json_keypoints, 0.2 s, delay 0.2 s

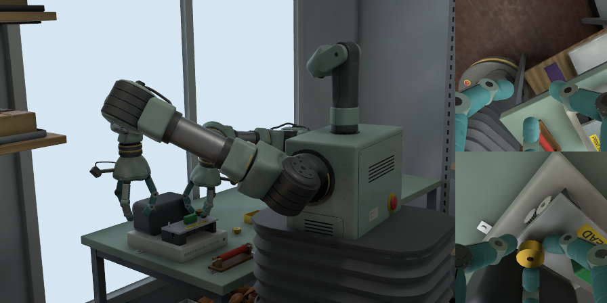R 559 -120 103, 20 5 -98, -6 100 4, 32, tips 0 -24 147, 20 11 146, -21 12 146. L 506 213 197, 0 0 -100, 99 -10 0, 42, tips 0 29 147, 25 -14 147, -25 -14 147. Base. Camera -576 1279 658, 58 -79 -20, -81 -59 -3
{"right": {"points": [534.6, -125.9, 220.2, 560.6, -145.4, 101.9, 557.5, -94.0, 103.9], "thumb": [0.0, -24.4, 146.6], "index": [20.1, 11.3, 146.0], "middle": [-20.8, 11.8, 146.1]}, "left": {"points": [505.5, 213.2, 316.6, 536.3, 209.6, 196.7, 475.1, 215.8, 196.6], "thumb": [0.0, 28.9, 146.7], "index": [24.8, -14.2, 146.9], "middle": [-24.9, -14.5, 146.8]}, "base": [0.0, 0.0, 0.000]}

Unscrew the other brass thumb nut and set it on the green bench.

{"right": {"points": [534.5, -125.8, 219.5, 560.4, -140.6, 101.4, 557.7, -98.7, 103.0], "thumb": [0.0, -19.4, 146.7], "index": [16.4, 9.7, 145.5], "middle": [-16.2, 9.9, 146.0]}, "left": {"points": [505.4, 213.2, 316.6, 536.4, 209.6, 196.7, 474.7, 215.9, 196.6], "thumb": [0.0, 28.6, 146.7], "index": [25.2, -14.3, 147.0], "middle": [-25.0, -14.1, 147.0]}, "base": [0.0, -0.1, 0.000]}
